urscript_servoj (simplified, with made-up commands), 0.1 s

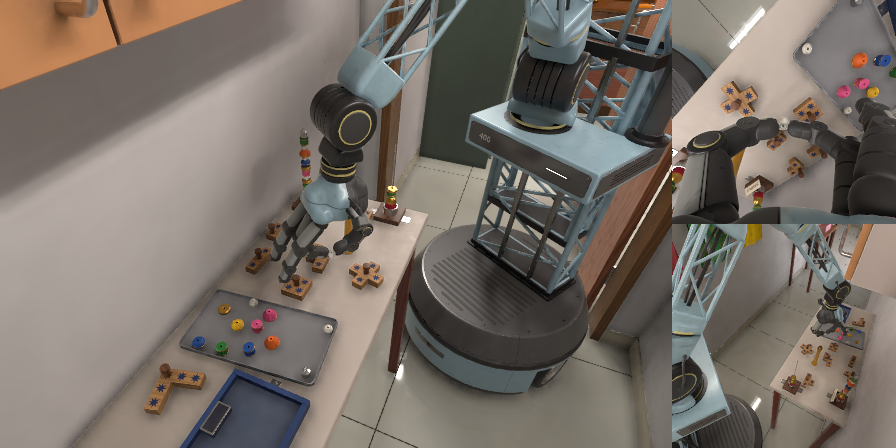R joints -19 32 -18 109 14 36 4, 710 44 799, 9 -2 -100, 98 -19 9, 9, tips 0 -18 158, 30 101 173, 0 15 160, -30 101 174. Torso joints 349. Base. Camera 1022 551 1357, -42 -65 -63, -84 55 -1
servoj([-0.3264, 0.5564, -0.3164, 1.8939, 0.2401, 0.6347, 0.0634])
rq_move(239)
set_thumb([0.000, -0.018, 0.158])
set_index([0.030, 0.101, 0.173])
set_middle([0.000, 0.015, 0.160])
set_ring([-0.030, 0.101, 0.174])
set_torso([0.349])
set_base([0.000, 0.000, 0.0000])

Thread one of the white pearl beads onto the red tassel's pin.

servoj([-0.3028, 0.4460, -0.3067, 2.0050, 0.1961, 0.6354, -0.0314])
rq_move(255)
set_thumb([0.000, -0.015, 0.157])
set_middle([0.000, 0.010, 0.158])
set_ring([-0.030, 0.100, 0.174])
set_base([0.000, 0.000, -0.0001])
